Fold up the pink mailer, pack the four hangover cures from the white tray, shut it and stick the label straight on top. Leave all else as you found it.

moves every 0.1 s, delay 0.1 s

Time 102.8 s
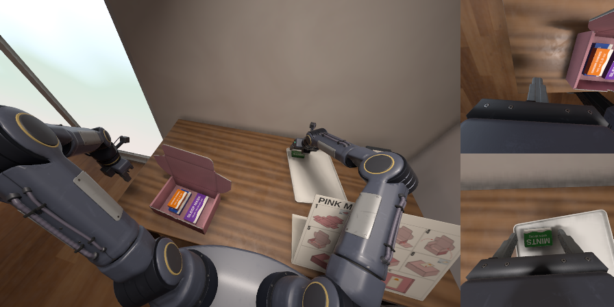C550 R597677407508587549599500483085e598590309 L393651344500600500593500464000e420543289 E511549

R500517499
hold
R500501499
hold
R500499499500500500497
hold
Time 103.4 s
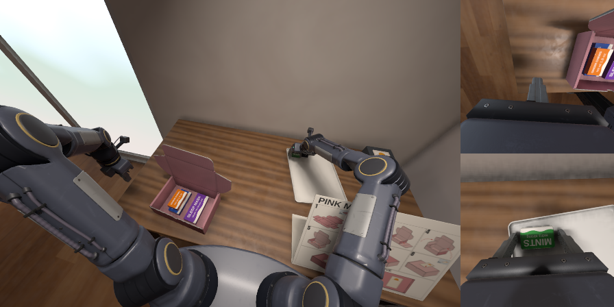C550 R597682407508587549599500483085e599594310 L393651344500600500593500464000e420543289 E511549

R500499499
hold
R500499499501500500497
hold
R500499499500500500497
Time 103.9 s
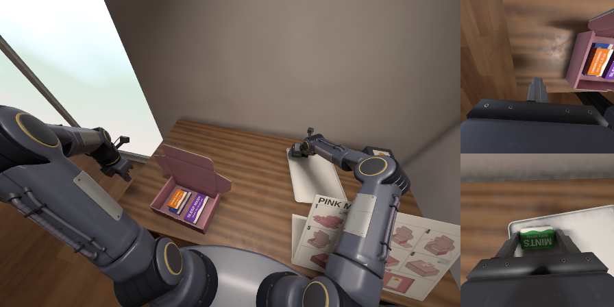C550 R597682407508587549599500483079e599593310 L393651344500600500593500464000e420543289 E511549

hold
R500499499500500500497
hold
R501499499500500500497
hold
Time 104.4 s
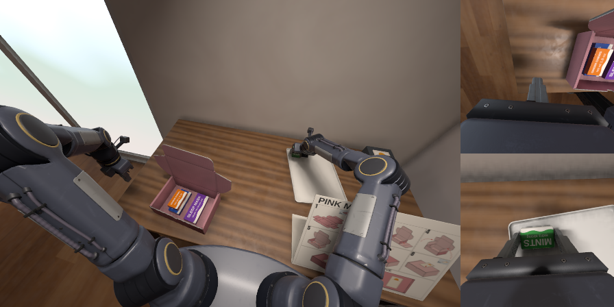C550 R597682407508587549599500483070e599593310 L393651344500600500593500464000e420543289 E511549

R500499499500500500497
hold
R500490499
R500473499
R497456495
